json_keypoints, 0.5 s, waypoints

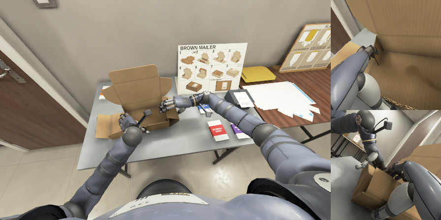R 499 -62 73, -8 71 -70, -8 69 71, 90, tips 15 -6 124, 21 99 125, 4 99 125, -12 99 122, -27 98 105. L 471 104 42, 34 -27 -90, -70 -71 -6, 96, tips 14 37 105, 21 -130 107, 3 -130 108, -12 -131 104, -31 -125 83. Base. Head -6 54. Camera 123 -8 628, 59 -6 -81, -11 -99 0
{"right": {"points": [509.2, -147.6, 156.5, 503.8, -100.5, 33.4, 495.1, -24.3, 111.8], "thumb": [15.3, -5.6, 124.1], "index": [21.0, 99.0, 125.3], "middle": [4.2, 99.3, 124.9], "ring": [-12.3, 99.3, 121.8], "little": [-27.4, 98.4, 105.4]}, "left": {"points": [430.7, 135.6, 150.6, 430.7, 62.5, 39.1, 512.3, 144.7, 45.5], "thumb": [14.4, 36.7, 105.0], "index": [20.7, -130.0, 106.6], "middle": [3.2, -129.8, 108.3], "ring": [-12.4, -130.6, 104.2], "little": [-30.7, -125.1, 83.3]}, "base": [0.0, 0.0, 0.000], "head": [-0.106, 0.941]}

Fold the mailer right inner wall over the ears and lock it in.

{"right": {"points": [502.8, -90.9, 182.2, 501.5, -79.5, 50.6, 490.8, 15.7, 105.1], "thumb": [14.3, -6.1, 124.9], "index": [21.0, 98.8, 125.3], "middle": [4.3, 99.5, 124.9], "ring": [-12.2, 99.2, 121.8], "little": [-27.7, 99.9, 104.6]}, "left": {"points": [430.0, 136.1, 149.3, 430.7, 62.0, 38.5, 512.1, 144.4, 44.6], "thumb": [15.3, 37.3, 103.7], "index": [0.6, -138.1, 94.6], "middle": [22.3, -110.8, 114.3], "ring": [-12.7, -131.3, 103.9], "little": [-30.4, -125.2, 83.3]}, "base": [-0.1, 0.0, 0.000], "head": [-0.103, 0.940]}
